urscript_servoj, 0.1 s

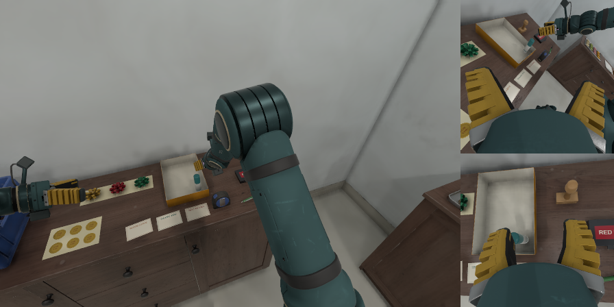R joints -27 48 -35 103 138 10 42, 686 -154 154, 67 7 -74, 10 -99 0, 63. L joints 17 31 -8 99 59 69 74, 578 228 273, 28 -89 -37, -81 -43 41, 87. Torso joints 109. Camera 89 -28 715, 72 -26 -65, -34 -94 0
servoj([-0.4661, 0.8400, -0.6096, 1.7966, 2.4130, 0.1722, 0.7265]) # right
rq_move(71) # right
servoj([0.2904, 0.5345, -0.1424, 1.7196, 1.0368, 1.2088, 1.2929]) # left
rq_move(1) # left
set_torso([0.109])

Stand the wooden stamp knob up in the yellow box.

servoj([-0.3007, 0.8699, -0.5160, 1.6676, 2.3373, 0.1353, 0.7466]) # right
rq_move(74) # right
servoj([0.2908, 0.5345, -0.1425, 1.7191, 1.0367, 1.2097, 1.2930]) # left
